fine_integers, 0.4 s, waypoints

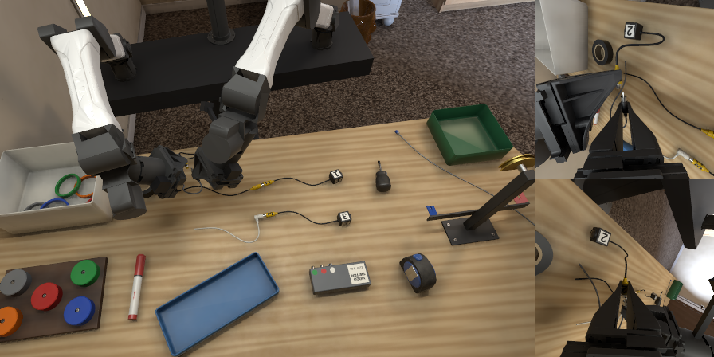R 435 -150 886, -26 62 -74, -30 67 68, 10. L 478 -116 888, 17 -58 -80, -27 75 -60, 10. Camera 913 -13 1532, -51 7 -85, 19 98 -3
43469,-14959,88568,5731,-27447,-10718,1000,47808,-11634,88804,-4836,28740,-9656,965

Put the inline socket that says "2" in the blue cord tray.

43508,-14769,88568,5729,-27448,-10718,511,47575,-11799,88804,-4835,28740,-9657,478
